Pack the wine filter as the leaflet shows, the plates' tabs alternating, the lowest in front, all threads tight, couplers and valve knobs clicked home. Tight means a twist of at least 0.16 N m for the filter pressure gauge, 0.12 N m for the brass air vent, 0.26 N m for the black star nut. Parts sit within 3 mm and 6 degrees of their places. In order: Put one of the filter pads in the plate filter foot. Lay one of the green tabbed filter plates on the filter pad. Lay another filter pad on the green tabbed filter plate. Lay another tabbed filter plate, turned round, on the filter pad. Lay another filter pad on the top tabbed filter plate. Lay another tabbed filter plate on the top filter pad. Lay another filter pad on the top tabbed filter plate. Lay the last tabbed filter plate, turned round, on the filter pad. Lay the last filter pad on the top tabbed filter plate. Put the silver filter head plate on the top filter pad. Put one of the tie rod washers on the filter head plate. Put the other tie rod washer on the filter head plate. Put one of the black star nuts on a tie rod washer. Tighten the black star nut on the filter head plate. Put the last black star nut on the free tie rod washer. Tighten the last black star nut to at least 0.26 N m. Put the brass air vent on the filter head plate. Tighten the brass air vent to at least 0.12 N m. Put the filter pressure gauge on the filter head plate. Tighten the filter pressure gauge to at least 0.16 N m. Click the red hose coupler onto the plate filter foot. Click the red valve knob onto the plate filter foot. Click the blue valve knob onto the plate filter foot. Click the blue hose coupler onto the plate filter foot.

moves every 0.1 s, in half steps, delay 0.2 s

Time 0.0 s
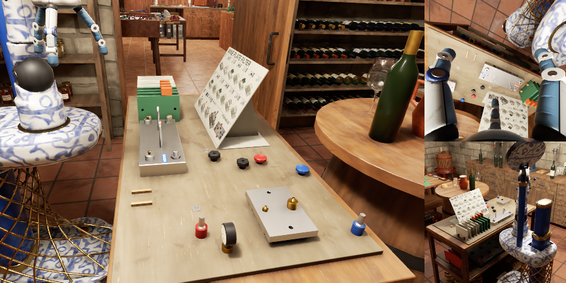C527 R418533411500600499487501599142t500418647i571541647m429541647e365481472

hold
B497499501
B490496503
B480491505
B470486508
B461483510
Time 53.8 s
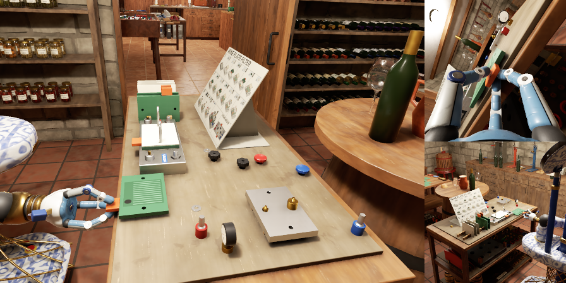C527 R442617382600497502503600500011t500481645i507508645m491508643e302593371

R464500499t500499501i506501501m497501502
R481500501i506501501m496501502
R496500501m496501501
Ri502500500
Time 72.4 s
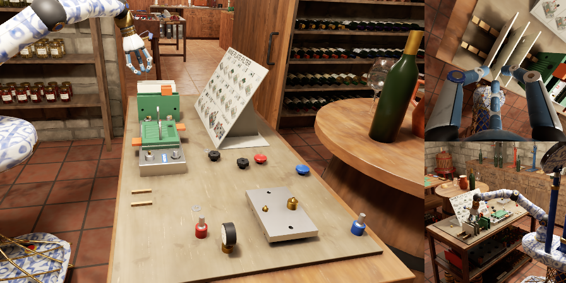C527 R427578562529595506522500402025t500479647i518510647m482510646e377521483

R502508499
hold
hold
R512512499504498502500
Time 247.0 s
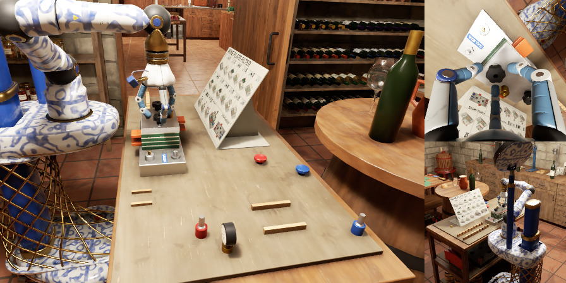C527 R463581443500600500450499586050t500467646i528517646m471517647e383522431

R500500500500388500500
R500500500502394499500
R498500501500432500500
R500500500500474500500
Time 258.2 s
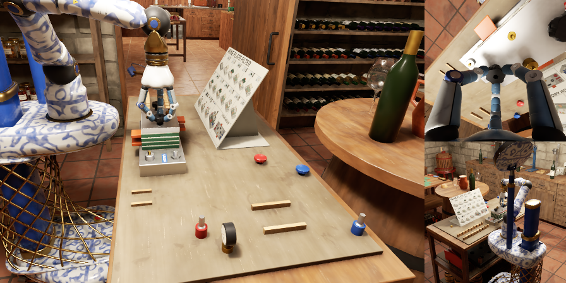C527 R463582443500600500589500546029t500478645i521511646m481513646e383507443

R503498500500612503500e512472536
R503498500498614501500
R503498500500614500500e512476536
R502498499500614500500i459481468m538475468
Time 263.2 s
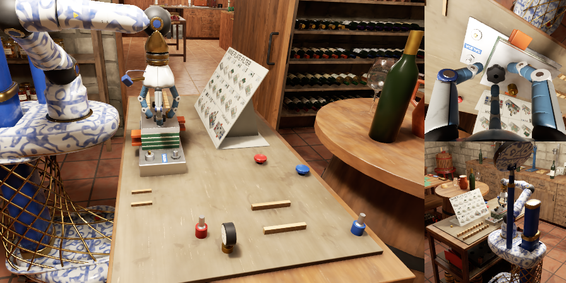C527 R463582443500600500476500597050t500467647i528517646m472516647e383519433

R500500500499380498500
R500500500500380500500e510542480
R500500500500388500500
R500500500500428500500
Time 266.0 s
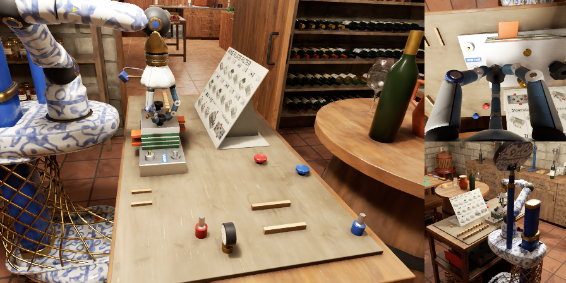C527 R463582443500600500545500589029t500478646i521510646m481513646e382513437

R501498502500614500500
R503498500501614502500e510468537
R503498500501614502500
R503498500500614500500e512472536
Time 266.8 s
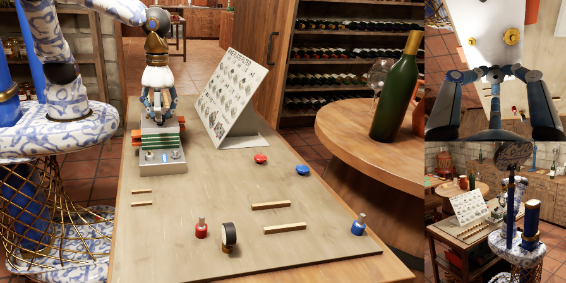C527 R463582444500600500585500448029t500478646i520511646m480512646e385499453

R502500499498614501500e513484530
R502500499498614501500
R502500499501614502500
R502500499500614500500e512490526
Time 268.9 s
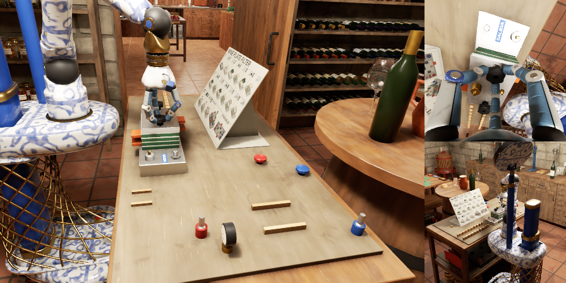C527 R463582443500600500400500504033t500477646i521513647m478513647e394490473

R499500498500440500500t500495500i504502500m495503500
R500500500500412500500t500492500i507503500m494503500
R500500500502392499500t500492501e489506478
R499500498502382499500t500496501
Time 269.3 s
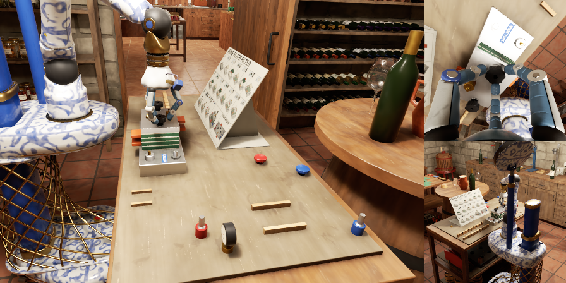C527 R463582443500600500404500471040t500473646i524515646m475515647e393491471

R500498497500380497500i501500500e485510473
R501500502500380497500
R500500500502380499500
R499500498500380500500e488514467
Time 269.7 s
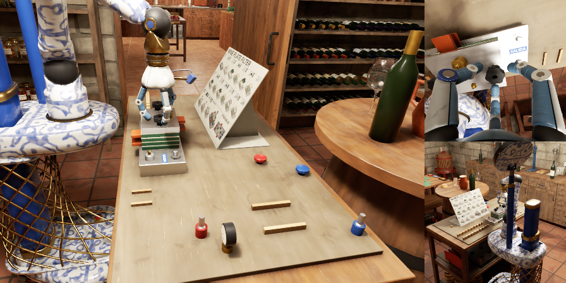C527 R463582443500600500458500409050t500467647i529517646m472516647e391492467

R499500498502380499500
R500500500502380499500
R501498502502380499500e487520462
R500498500499380498500
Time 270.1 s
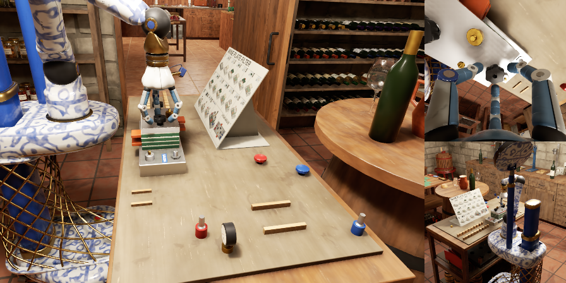C527 R463582443500600500543500410050t500467647i528516646m472516647e388495460

R499500498499380498500e485528456
R500500500500380500500
R502500499502380499500
R500500500502380499500e491536457
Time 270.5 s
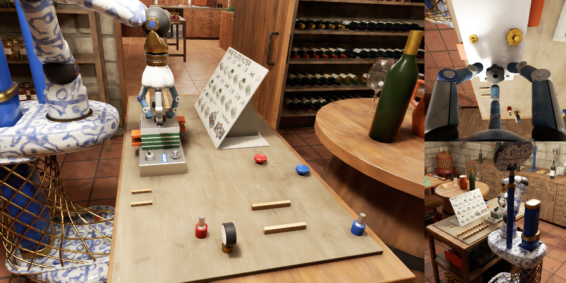C527 R463582443500600500597500474050t500467647i528516646m472516647e385499453

R500500500500380500500
R500500500500380500500e495542459
R500500500500380500500
R500500500500380500500
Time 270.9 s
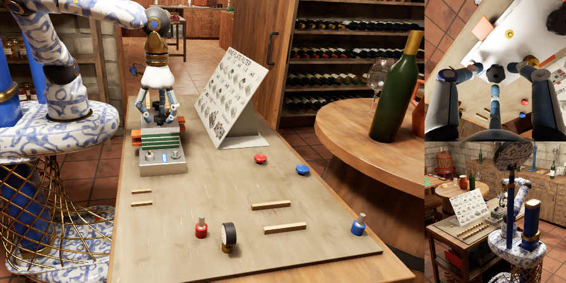C527 R463582443500600500582500557050t500467647i528516646m472516647e383506444

R500500500499380498500e498542464
R498502501500380497500
R498502501500380500500
R500500500500380500500e507544472
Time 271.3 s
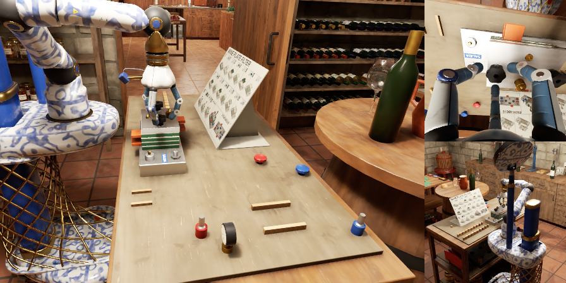C527 R463582443500600500509500600050t500467647i528516646m472516647e382515436

R501500502500380500500
R500500500500380500500
R500500500500380500500e507542480
R500500500502380499500
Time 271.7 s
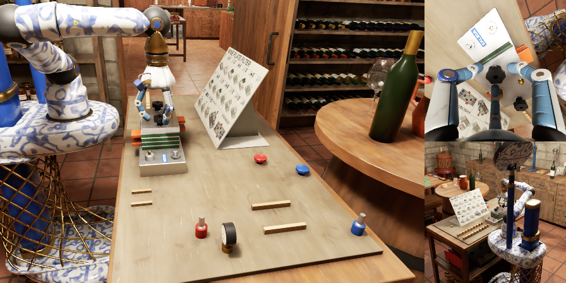C527 R463582443500600500430500571050t500467647i528516646m472516647e383524430

R500500500502388499500
R500500500499428498500
R500500500499472498500
hold
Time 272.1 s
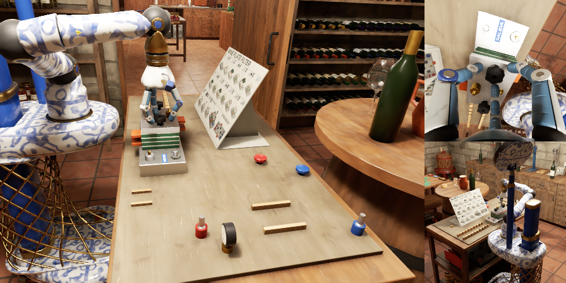C527 R463582443500600501400500498050t500467647i528516646m472516647e385532426

R500500500
Rt500503500i499499501m502499500
R500500500500502500500t500506500i497498501m504498500
R500500500500504500500i496498500
R500500500500506500500t500506500i495498500m504498500
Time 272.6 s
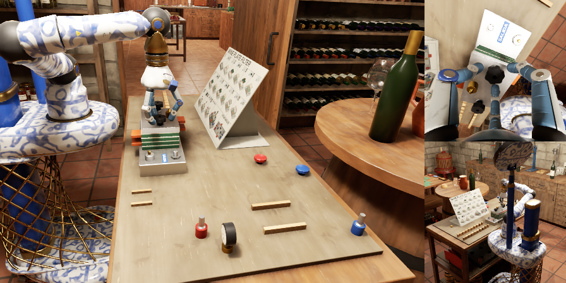C527 R463582443500600500400500493048t500469647i528516647m472516646e385533426

R500500500500506500500t500506500i495497500m504498500e503506498
R500498500500508500500t500506500m504498500
R500498500500514500500t500501500i495497500m504497500
R498500501500528500500i495497500m500499500
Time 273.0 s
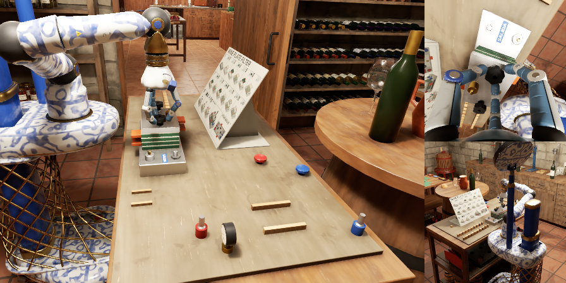C527 R463583443500600500400500497036t500475647i523513647m477514647e385533426

R500500500501544502500i495497500
R500500500501572502500t500516493i484492492m516490492
R500500500500598503500t500527487i472486482m529482482e495470514
R498500501498610501500t500530484i468483476m534479477
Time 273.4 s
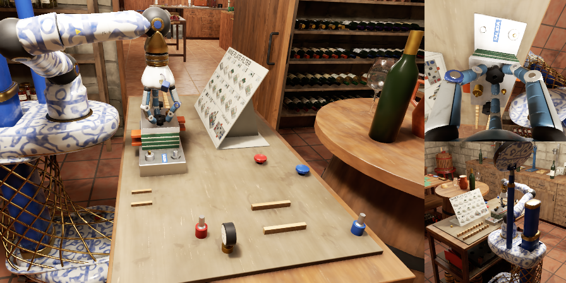C527 R463582443500600501402500522034t500475647i521510648m477514647e384531427

R501498502498612501500t500531482i465482473m536478473
R501498502500612500500t500533480i462479469m539476469e495462521
R501498502500614500500t500534479i461479467m540475467
R501498502500614500500i460479466e498464524
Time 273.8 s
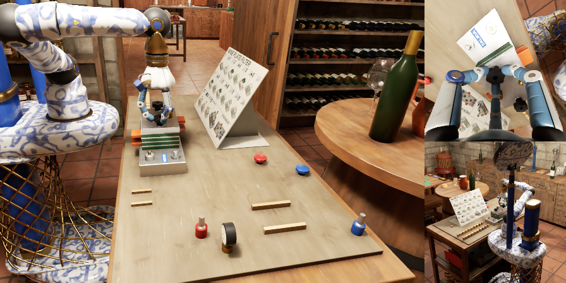C527 R463583443499600500446500584030t500478646i519510646m479514646e383524430

R501498502498612501500
R503498500500612500500
R503498500500612500500e503462530
R503498500500612500500
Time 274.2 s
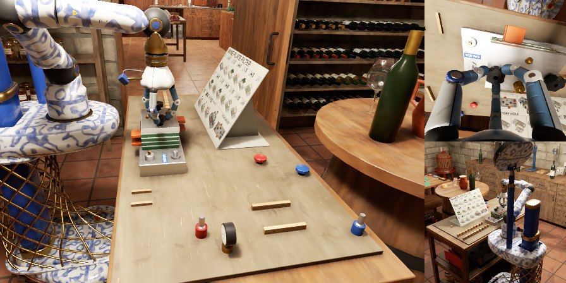C527 R463583443500600500524500597029t500478646i520510646m480514646e382516435

R504498499501614502500
R503498498501614502500i459481466m538474468e508466534
R503498498500612500500
R503498498498612501500e507470537
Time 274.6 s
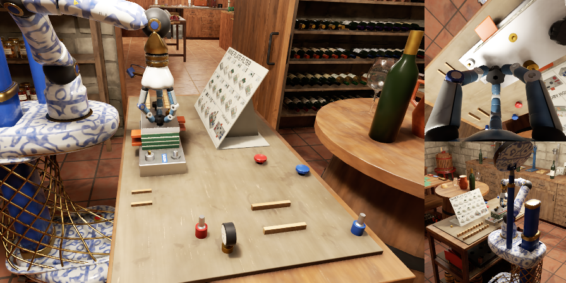C527 R463583444499600500587500549029t500478646i520509646m480514646e383507443

R503498498498612501500
R502498496500612500500
R502498496500614500500e512474536
R502498496498614501500
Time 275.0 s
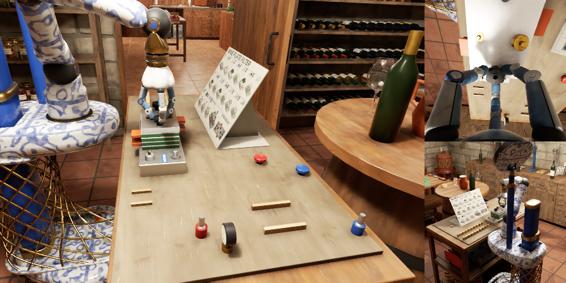C527 R463583444500600500596500471029t500478646i520510646m480513646e385501450

R502498496498610501500e513482530
R500498497500594500500
R499498496500576500500i458482466m537473468
R499498496498566501500
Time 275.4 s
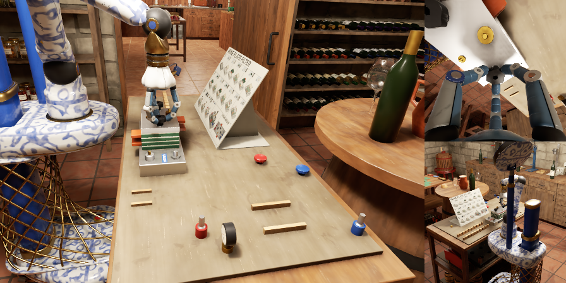C527 R463583444500600500546500411029t500478646i520509646m480514646e387496458

R499500496498564501500
R499500496500566500500e507494512
R499498496500562500500
R498498497500548500500i457487467m535468468
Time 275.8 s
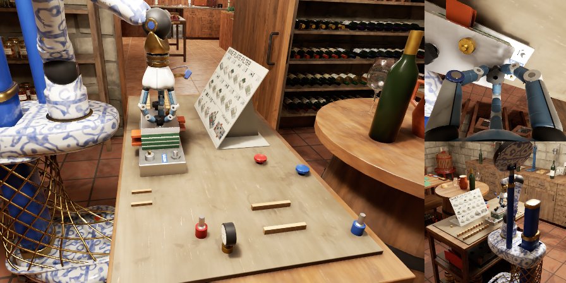C527 R463583444500600500500500400029t500478646i520507646m481516646e389494463

R498498497498532501500i456491468m533466468
R498498497500524500500i456492468m532464468
R498498497500524500500i456493468m532463467
R498498497500524500500m531463468
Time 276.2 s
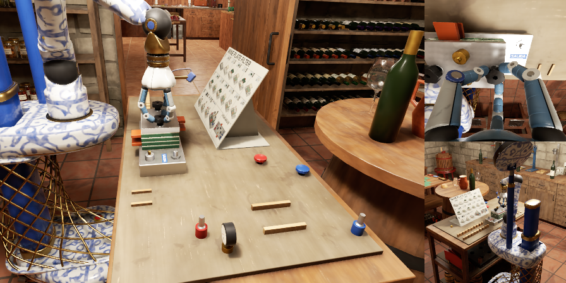C527 R464583444500600500469500405029t500478646i521504645m483518645e390493465

R498498497498522501500i455494468m530463468
R496498498498522501500
R497498500500522500500t501534478i455495468m530462467
R497498500500522500500
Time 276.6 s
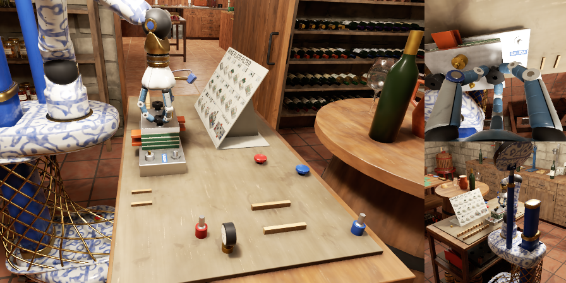C527 R464583443500600500455500411029t500478646i521504645m483518646e391492466

R497498500500524500500t501534478i455496468m530461467
R498500501500498500500
Rt501534479i455496469m530460467
hold
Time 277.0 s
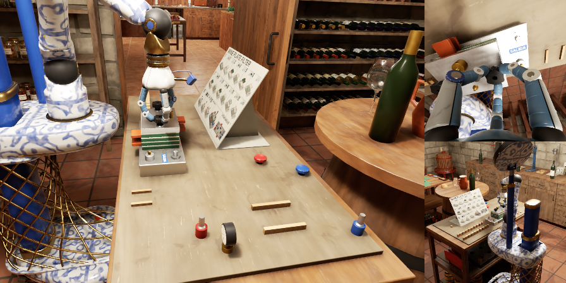C527 R464583443500600500443500418029t500478646i520505645m482517646e391492467

hold
Rt501534479i456496469m532460466
R498498501500500500500
hold
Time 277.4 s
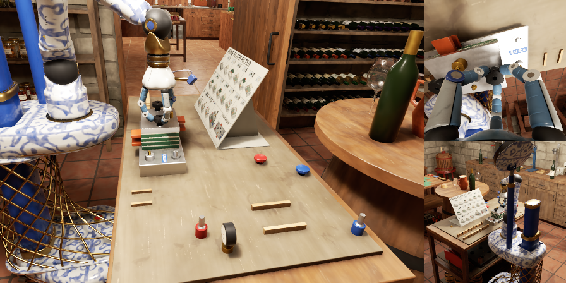C527 R464583443500600500448500415029t500479646i519507645m480516646e391492467

hold
R497500502
Rt501531482i462491472m536465467
Rt500515493i481494490m520483489
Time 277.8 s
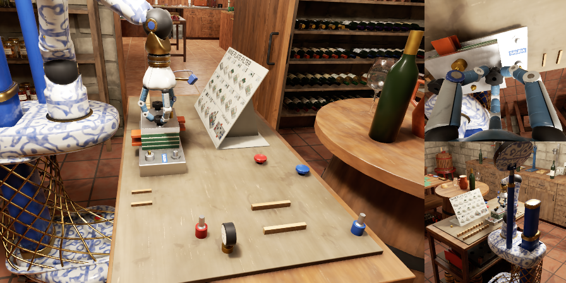C527 R464583443500600500449500414029t500479646i516510645m476514646e392492467

Rt500499500i501500500m501500500
Rm500501500
Rt500499500i501501500m499500500
Rt500499500i500502500m498500500
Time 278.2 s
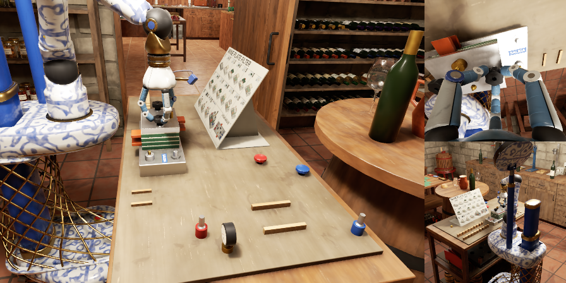C527 R464583443500600500448500415032t500477646i518509646m476516647e392492467

Rt500497500i501503500m496500500
Rt500489500i510508500m491503500
Ri512508500m494503500
Rt500493500i510506500m497501500
R500498500i504502500m501499499
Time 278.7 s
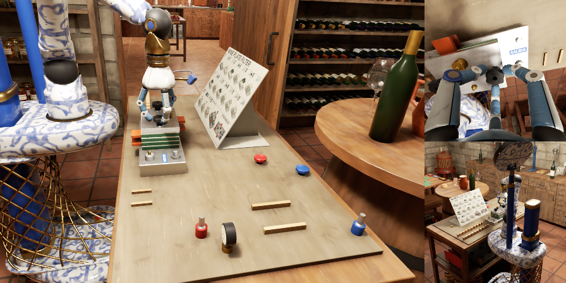C527 R464583443500600500448500415041t500472647i522513646m472517647e391492467

R500488500
R498472501500498500500i499499500m502499500
R498466507500484500500
R498468514499464498500
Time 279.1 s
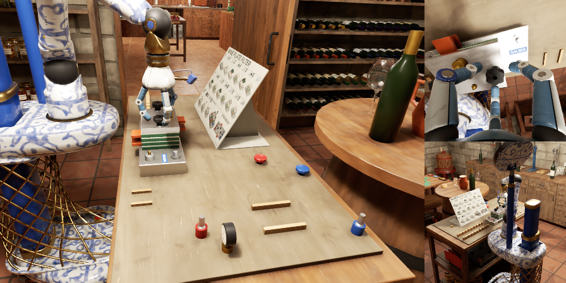C527 R464582443500600500448500415054t500466647i531518646m469517646e391492467

R499470538495444494500
R495468571492426489500
R493470602487418482500e452462590
R494476624485416479500
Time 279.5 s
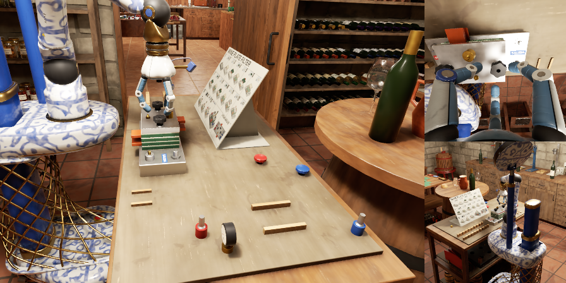C527 R464575447502600499469500405053t500466647i530518646m470517647e388489472

R495486635482420479500
R498494638477426479500
R501500636477432479500
R503500635477436479500
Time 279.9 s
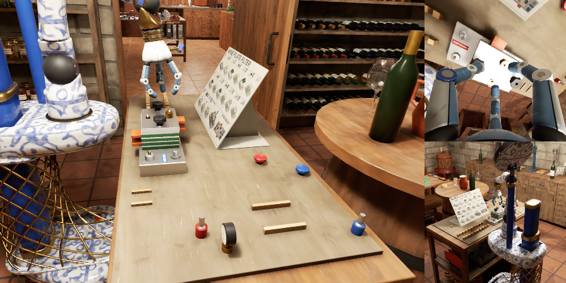C527 R463570471518598493527488404053t500466647i530517646m470517647e378482499

R503504635477438479500
R505508638477440482500
R509510637475442483500
R511514636475444486500
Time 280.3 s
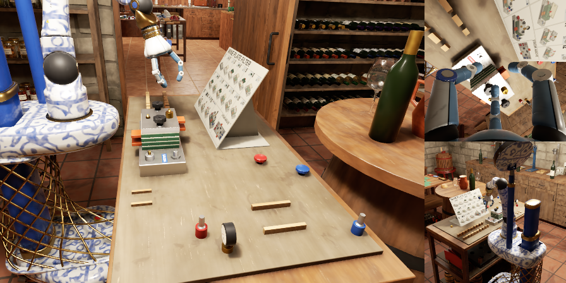C527 R463571499537592488564466431053t500466647i530517646m470517647e367485528

R514516637474446489500
R518520636474448492500e498516534
R523522635475450496500e513518545
R524526634476452501500e528522551
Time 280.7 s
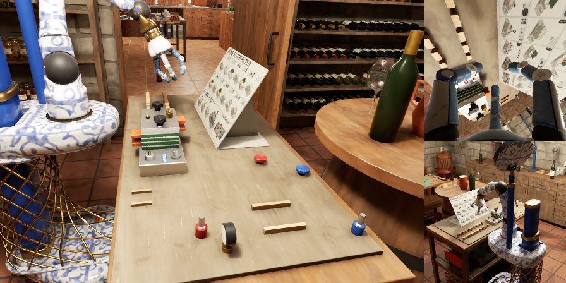C527 R466574527550586488580449469053t500466647i530517646m470517647e360488535

R533530632478456507500e546526556
R539536630479460515500e564534557
R549542623482462526500e592540554
R557546614487464537500e618552552
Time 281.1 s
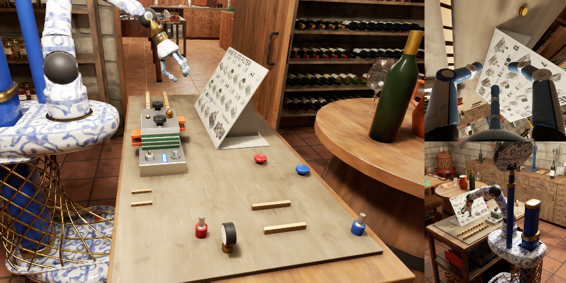C527 R471580554553584488585447507053t500466647i530517646m470517647e365494547

R569554593497466550500e648566542
R581562572507470560500e672596534
R577560540514474557500e662604514
R562552514519478546500e634594496
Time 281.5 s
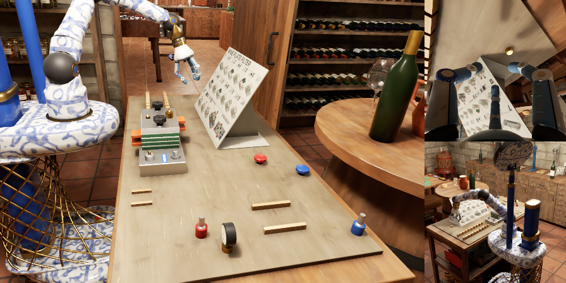C527 R481591577533594488590473534053t500466647i530517646m470517647e388506560

R537538500516486528500e584566493
R517534500e537542503
R504522502504498502500e506520508
hold
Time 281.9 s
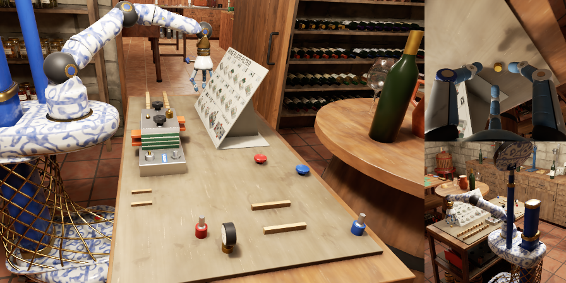C527 R493603582501600498589500546053t500465647i530517646m470517647e415525562

hold
hold
hold
hold
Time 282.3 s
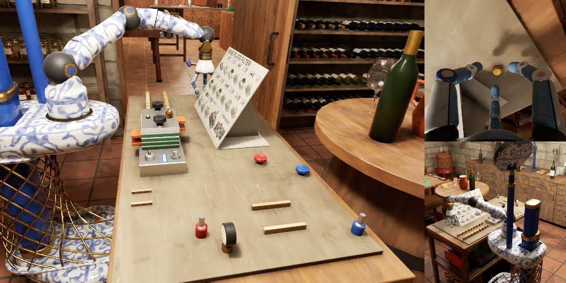C527 R493606582500600500588500547053t500465647i530517646m470517647e416528563

hold
R502498499
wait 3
R506514498t500504500i497498500m504498500e505516506
R512528496500502500500t500505500i496498500m505497500e510530510
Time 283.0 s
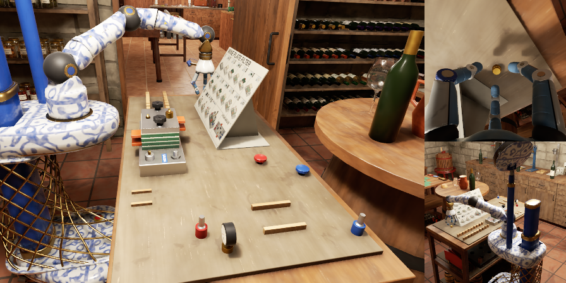C527 R494606582500600500588500547053t500465647i530517646m470517647e416528563

R513534498t500505500e510530507
R510530497t500504500i496498500e508522504
R506526498t500503499i496498499m505497498
R503522500t500509497i488493496m513493495
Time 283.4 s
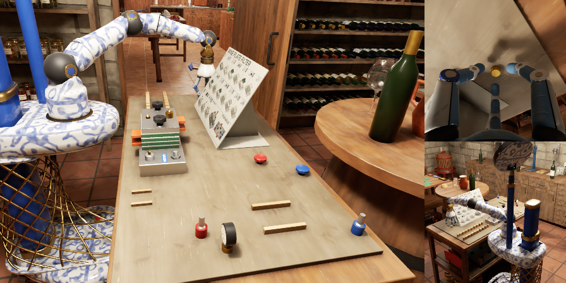C527 R496611582500600500589500546043t500471646i527516646m475514647e417532564

R500514500t500501500i499499500m502499500
Rt500498501m497502501
hold
hold
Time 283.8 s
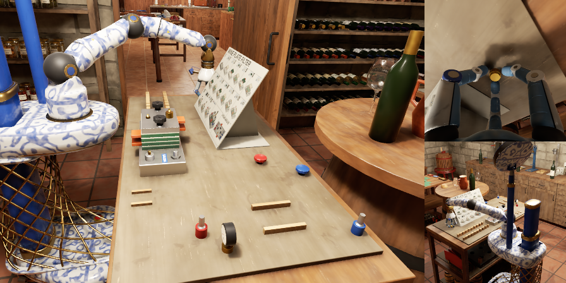C527 R496615582500600500589500546030t500476645i520512645m482511645e418535564

Rt500502501i499499501m501499501
Rt500504501i497498501m503498501
Rt500505500
Rt500506500i495498500m505497500
Rt500506500i495497500m505497500
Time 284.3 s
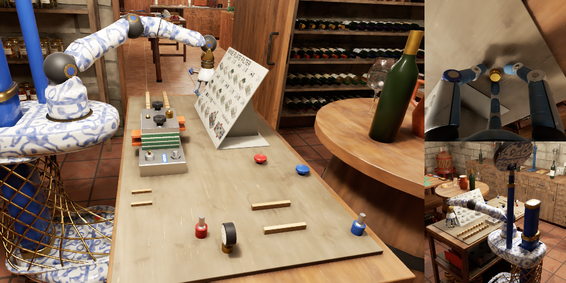C527 R496615582500600500589500546035t500474647i523513647m478513647e418535565

Rt500506500i495497500m505497500
Rt500506500i495497500m505497500
Rt500506500i495497500m505497500
Rt500501499i495497499m501499499
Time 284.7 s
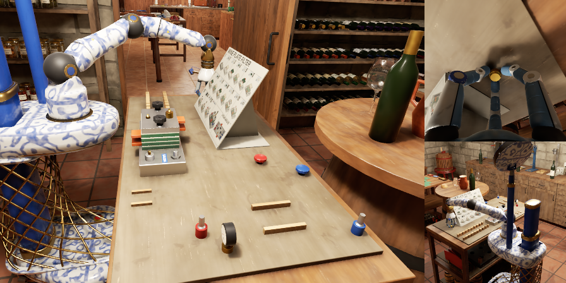C527 R496615582500600500589500546023t500481647i517510647m483510647e418535565

Rt500504498i495497497m506497497
Rt500509495i489494493m512493493
Rt500514493i484491490m518490490
R500498500t500514493m518490490
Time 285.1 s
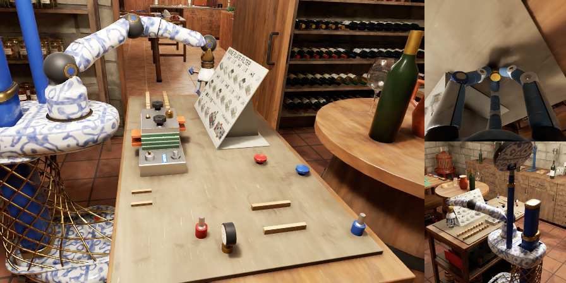C527 R496615582500600500589500546018t500483647i515508647m484509647e418535565

R500486500500502500500
R500474500500506500500i484490491m517491491
R497478502500522500500
R492488509500540500500
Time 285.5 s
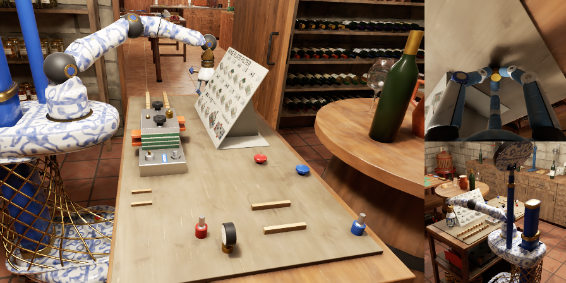C527 R496613582500600500589500545016t500485646i514508646m485508646e418535564

R479486518500562500500
R462478523501578502500
R445466513501588502500
R435456493498592501500
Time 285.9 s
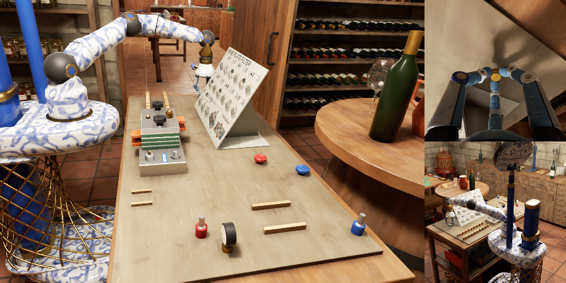C527 R493610584500600500599500513016t500485646i514508646m486508646e415534566

R432450465498592501500
R436448440500594503500
R444450417500594503500
R449452404500594503500
